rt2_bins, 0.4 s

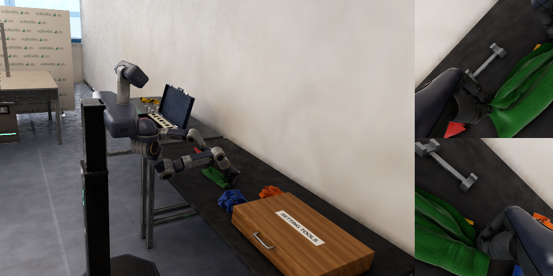R 632 -80 866, -1 0 -100, 99 12 -1, 0, tips 13 44 124, 20 50 125, 4 53 126, -13 47 122, -27 49 109. L 602 117 894, 6 0 -100, -99 12 -6, 0, tips 16 -40 125, 23 -52 126, 3 -47 126, -13 -47 122, -28 -49 109. Base. Camera -312 -1577 1799, 43 83 -35, 90 -43 8

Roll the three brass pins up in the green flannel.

0 126 127 135 128 127 131 255 128 128 128 128 128 128 128 128 128 128 128 128 128 128 128 128 128 128 128 128 128 255 128 128 128 128 128 128 128 128 128 128 128 128 128 128 128 128 128 128
